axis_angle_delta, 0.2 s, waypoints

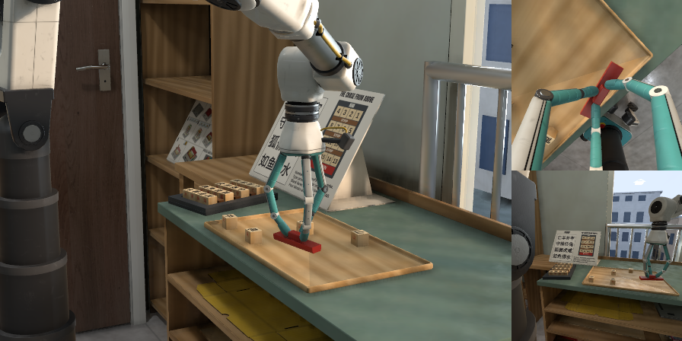R 385 -386 854, 0 0 -100, -99 -12 0, 20, tips 0 -3 199, 19 10 200, -22 11 199. Base. Camera -400 -1488 1267, 52 83 -22, 85 -53 0

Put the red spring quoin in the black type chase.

position: 0.3 7.4 0.6; rotation: -0.01 0.01 1.00 27.5; gripper: 0.6; thumb: 0.0 0.2 -0.1; index: -0.7 -0.1 -0.2; middle: 0.6 -0.1 -0.2
base: 0.0 0.0 0.0
